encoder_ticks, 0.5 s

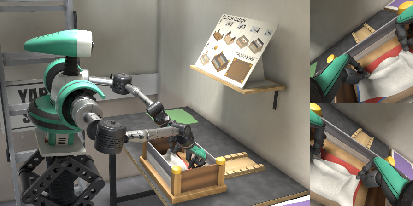R joints 85 90 -89 113 -103 50 -151, 462 -372 887, -13 12 -99, 99 2 -12, 0, tips 12 55 117, 22 41 122, 5 61 122, -10 43 56, -22 41 51. L joints 89 -7 -94 79 52 -79 92, 460 -206 889, -11 -11 -99, -99 2 11, 0, tips 10 -41 124, 24 -45 124, 8 -57 124, -10 -44 55, -22 -42 50. Torso joints 242. Base. Camera -215 -1569 1660, 37 87 -34, 92 -38 2
3015,3071,1031,3334,881,2612,328,0,12,55,117,22,41,122,5,61,122,-10,43,56,-22,41,51,3066,1969,981,2951,2639,1147,3099,0,10,-41,124,24,-45,124,8,-57,124,-10,-44,55,-22,-42,50,242,0,0,2048

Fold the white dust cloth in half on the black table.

3011,3066,1029,3331,869,2603,335,0,15,41,124,24,52,126,6,57,125,-10,41,66,-21,39,60,3063,1968,977,2947,2631,1154,3100,0,17,-61,116,21,-38,121,6,-49,121,-10,-43,56,-21,-42,51,242,0,0,2048
